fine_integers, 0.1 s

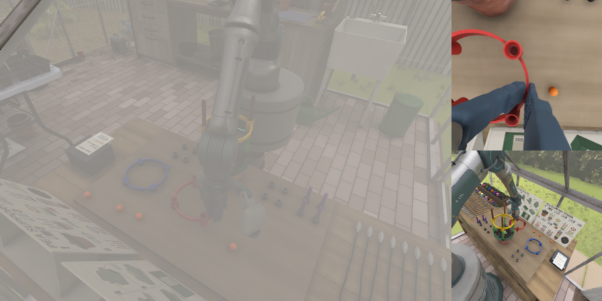R 568 275 906, 0 0 -100, 2 100 0, 4. Base. Camera 885 570 1533, -57 -49 -66, -68 73 4
56797,27457,90622,-333,-31412,-26,444,0,0,0

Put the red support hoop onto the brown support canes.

56773,27069,95780,-333,-31359,32,0,13,27,1
